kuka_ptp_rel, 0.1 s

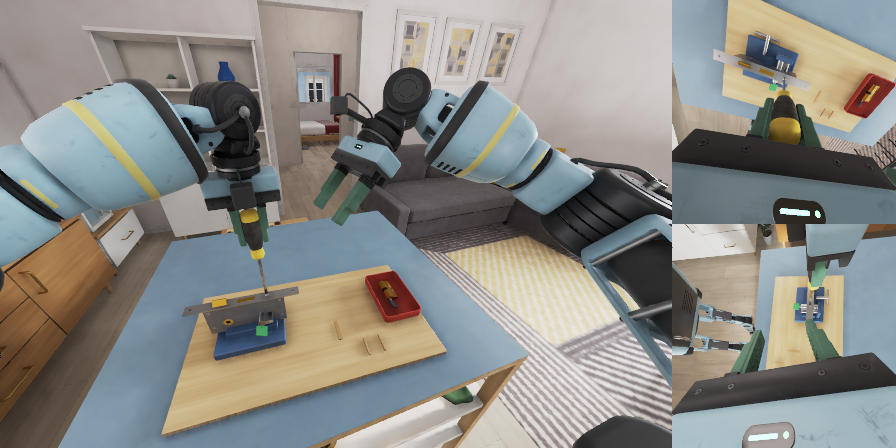R joints 126 38 -74 81 129 -88 130, 523 -121 338, -14 64 -75, 98 21 0, 58. L joints 131 4 -83 58 -81 105 -121, 572 14 278, 1 0 -100, 5 -100 0, 29. Torso joints 416. Base. Camera 195 -27 507, 82 -26 -51, -30 -95 0

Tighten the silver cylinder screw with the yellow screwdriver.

R: PTP_REL {A1 0.00, A2 0.04, A3 0.01, A4 0.05, A5 0.01, A6 0.01, A7 0.01}
L: PTP_REL {A1 0.24, A2 0.05, A3 -0.43, A4 0.17, A5 0.30, A6 -0.10, A7 11.73}
L: GRIP(0.0)
